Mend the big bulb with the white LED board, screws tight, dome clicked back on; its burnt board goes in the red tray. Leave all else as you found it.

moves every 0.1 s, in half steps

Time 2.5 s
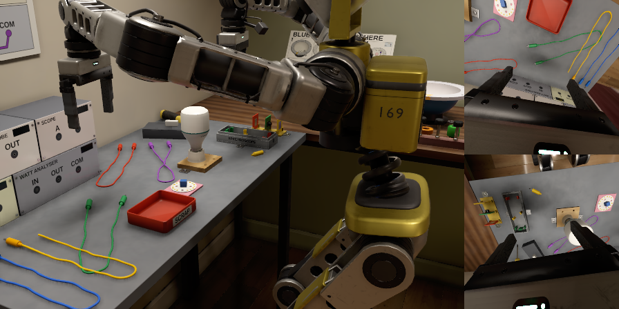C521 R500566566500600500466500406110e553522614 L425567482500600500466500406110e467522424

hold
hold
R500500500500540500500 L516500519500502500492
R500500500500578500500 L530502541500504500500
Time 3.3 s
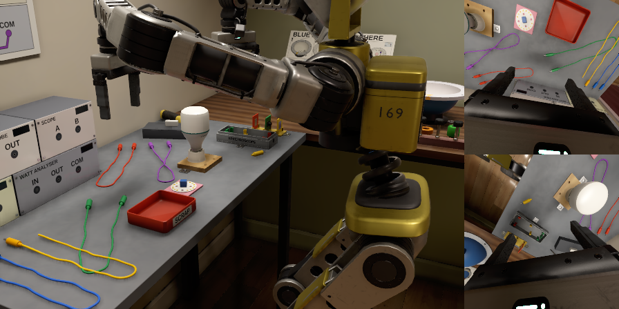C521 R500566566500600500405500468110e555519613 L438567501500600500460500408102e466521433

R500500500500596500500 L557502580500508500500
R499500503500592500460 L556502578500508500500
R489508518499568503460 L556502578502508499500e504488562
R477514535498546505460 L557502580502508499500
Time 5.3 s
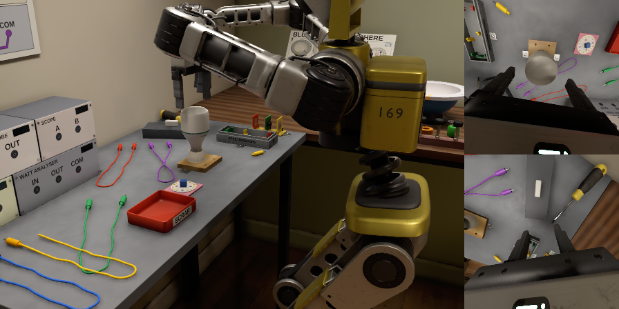C521 R472582611485599503480494598048e552525615 L473576549500600500443500418102e474523477

R469518552498536505500
R469518552498538505500
R466520555500538504500
R463522559500536504500
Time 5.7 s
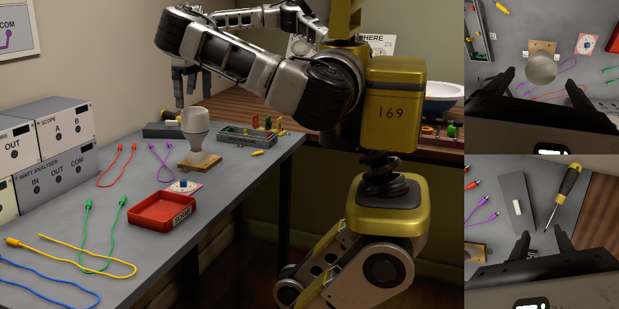C521 R464587624484598507511495599048e546528613 L473576549500600500443500418102e474523477

R465526558499536507500
R466528555499536507500
R470528549500536504500
R475528540500536504500
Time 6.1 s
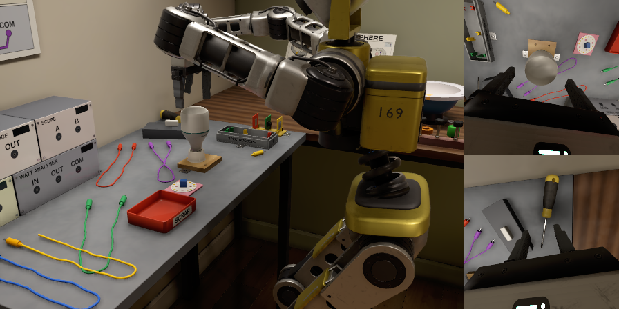C521 R458593636482598510538497593048e537532610 L473576549500600500443500418102e474523477

R480528533498538505500
R486528526498538505500
R490528516500534504500
R495524509500530504500
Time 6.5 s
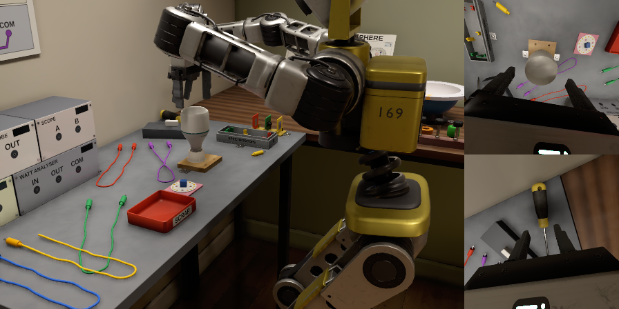C521 R455599640482597514561500579048e532536608 L473576549500600500443500418102e474523477

R498514505499518503500
hold
hold
hold
L501522502
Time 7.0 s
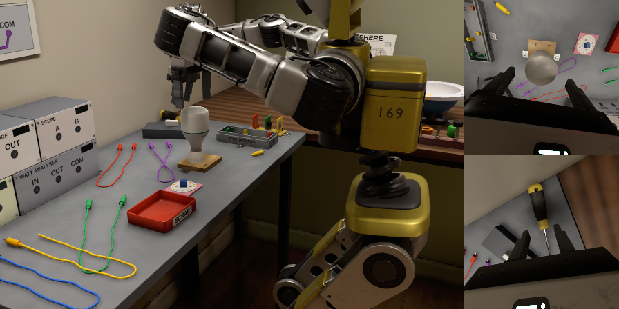C521 R454600641482597514565501576048e531537608 L473576549500600500443500418102e474523477

L501546502e496514500
L501558502
L500556500
L500546500
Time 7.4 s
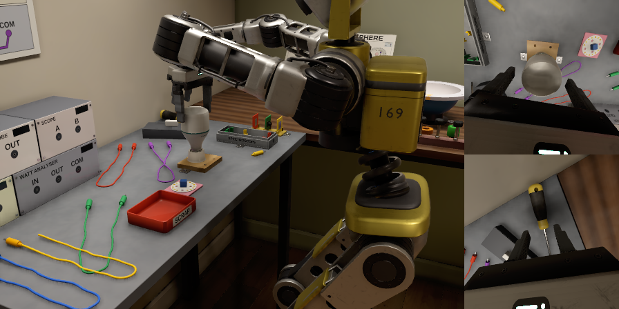C521 R455600641482597514565501576048e531537608 L473587549500600499443500418102e473527477

L500534500
L500518500
hold
hold
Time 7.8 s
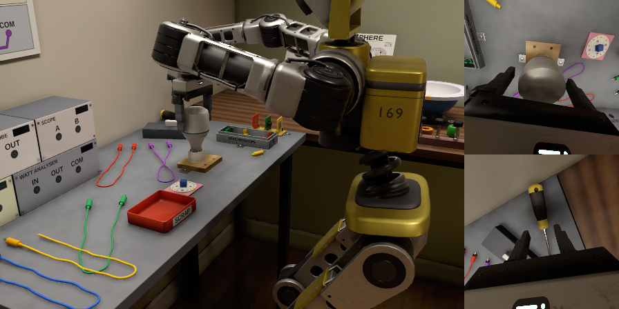C521 R455600641482597514565501576048e531537608 L473592549500600500443500418102e472529477

L500500500502500499460
L500500500502500499460
L500500500500500500460
L500500500500500500490
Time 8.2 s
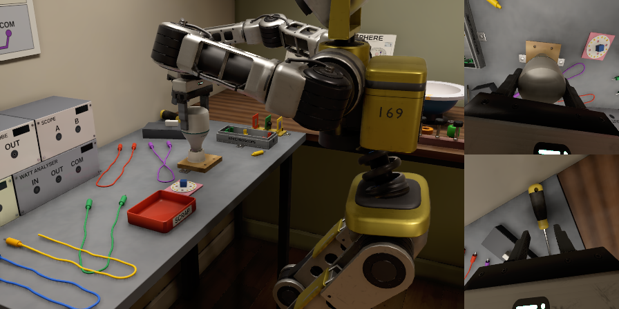C521 R455600641482597514565501576048e531537608 L473592549500600500443501418075e472529477

L500500500500500500490
L500500500500500500490
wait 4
L500492500
L500482500
L500472500
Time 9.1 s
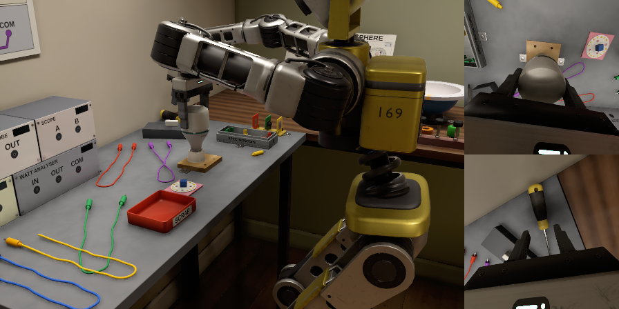C521 R454600641482597514565501576048e531537608 L473591549500600501443501418075e472529477

L501466497
L498460496
L489452490
L467464467
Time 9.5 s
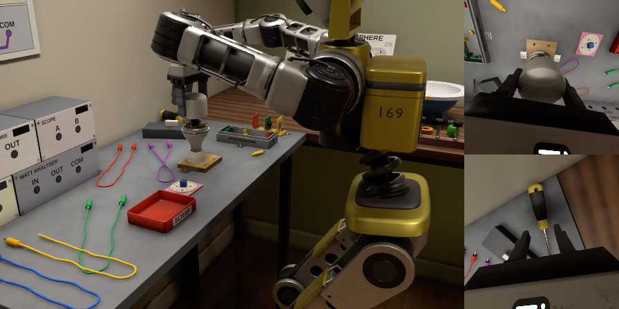C521 R455600641482597514565501576048e531537608 L472582548500600500443501418075e472525475

L444484445
L431504431
L432518428
L432526430498500501500e480508439
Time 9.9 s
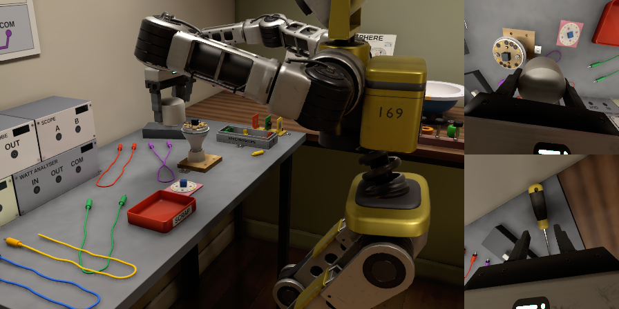C521 R455600641482597514565501576048e531537608 L457582532500600501443501418075e467525462

L433530432
L435538435
L441550439
L450566448
